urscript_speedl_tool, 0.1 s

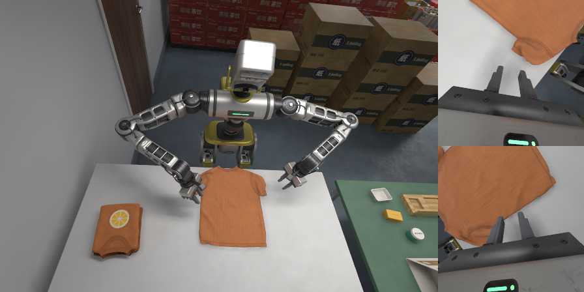R 2 971 453, 39 91 -15, -36 0 -93, 30. L 418 971 549, -29 96 -1, -39 -11 91, 34. Base. Camera 1892, 8 78 62, 100 -10 0

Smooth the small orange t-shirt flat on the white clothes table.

speedl(in_tool([0.187, 0.012, 0.050, -0.27, 0.02, 0.53]), a=5) # right
rq_move(186) # right
speedl(in_tool([0.004, 0.054, -0.030, 0.07, -0.23, -0.55]), a=5) # left
rq_move(177) # left
set_base([0.000, 0.000, 0.00])
